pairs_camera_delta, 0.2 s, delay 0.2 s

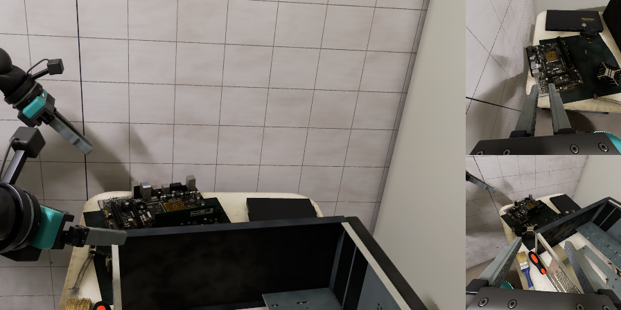R -185 91 677, 28 18 94, 91 26 -32, 80. L -296 -19 1067, 61 63 47, 24 42 -87, 18. Camera 636, 8 -89 -45

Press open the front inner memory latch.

R: position x=+0 y=+0 z=+0 | L: position x=+73 y=+29 z=-14 rotation rx=-4.0 ry=-9.5 rz=+11.9
